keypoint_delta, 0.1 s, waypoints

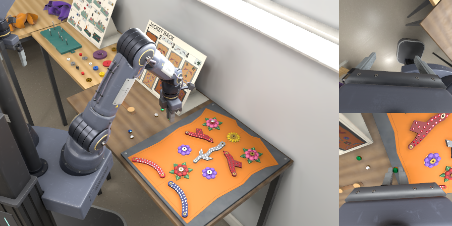R 5 1002 1064, 0 100 1, 44 1 -90, 16. L -667 827 1229, 0 100 0, 96 0 -29, 110. Base. Camera 1086, 0 68 74, 100 0 0

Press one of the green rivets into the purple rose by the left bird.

R532506434508500484494499512 L501500500500500501500500501 B500499500
